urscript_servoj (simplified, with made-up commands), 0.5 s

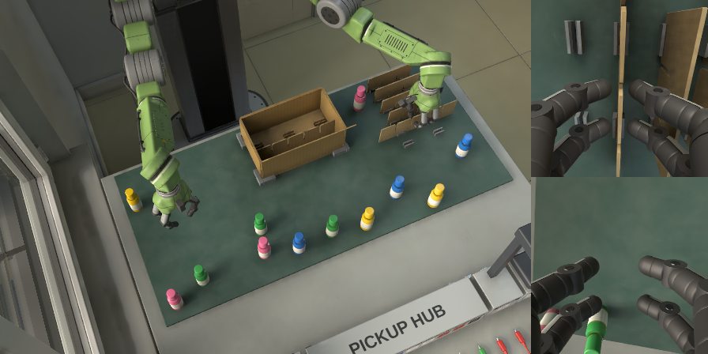R joints 11 14 46 41 136 126 20, 586 -291 156, 0 0 -100, -26 96 0, 31, tips 19 -23 146, 18 23 147, -18 23 146, -18 -24 147. L joints 31 31 15 42 146 107 115, 540 478 68, 0 0 -100, -100 0 0, 13, tips 18 14 147, 18 -14 146, -18 -15 146, -18 14 146. Torso joints 815. Base. Camera 1333 -285 1647, -45 15 -88, 39 92 -4
right: servoj([0.1837, 0.2485, 0.8006, 0.7167, 2.3651, 2.1981, 0.3453])
right: rq_move(193)
right: set_thumb([0.019, -0.023, 0.146])
right: set_index([0.018, 0.023, 0.147])
right: set_middle([-0.018, 0.023, 0.146])
right: set_ring([-0.018, -0.024, 0.147])
left: servoj([0.5475, 0.5336, 0.2697, 0.7402, 2.5434, 1.8688, 2.0010])
left: rq_move(229)
left: set_thumb([0.018, 0.014, 0.147])
left: set_index([0.018, -0.014, 0.146])
left: set_middle([-0.018, -0.015, 0.146])
left: set_ring([-0.018, 0.014, 0.146])
set_torso([0.815])
set_base([0.000, 0.000, 0.0000])

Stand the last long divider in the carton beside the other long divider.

right: rq_move(192)
right: set_index([0.018, 0.023, 0.146])
right: set_ring([-0.018, -0.024, 0.146])
left: servoj([0.5470, 0.5347, 0.2671, 0.7398, 2.5465, 1.8628, 2.0044])
left: rq_move(250)
left: set_thumb([0.018, 0.009, 0.147])
left: set_index([0.018, -0.009, 0.146])
left: set_middle([-0.018, -0.011, 0.146])
left: set_ring([-0.018, 0.010, 0.146])
set_base([0.000, 0.000, -0.0002])
